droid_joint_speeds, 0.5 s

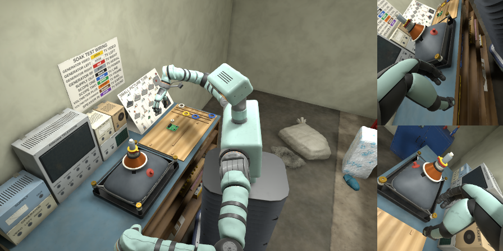R joints 59 72 -21 114 129 -95 19, 457 -211 1072, 1 1 -100, 46 89 1, 50, tips 13 8 104, 20 71 105, 6 70 105. L joints -9 89 16 95 151 -90 -44, 378 465 953, -1 0 -100, -37 93 0, 36, tips 13 -15 104, 20 -63 106, 6 -64 105. Torso joints 223. Base. Camera 133 874 1868, 12 -77 -63, -99 -16 0

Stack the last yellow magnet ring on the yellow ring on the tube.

[-1.03, 0.33, 0.70, -0.10, 0.22, 0.12, -0.77, 0.38, 0.000, 0.000, 0.000, 0.000, 0.000, 0.000, 0.000, 0.000, 0.000, 0.01, 0.00, -0.01, 0.00, 0.00, 0.00, 0.00, 0.55, 0.000, 0.000, 0.000, 0.000, 0.000, 0.000, 0.000, 0.000, 0.000, 0.000, 0.000, 0.000, 0.000]
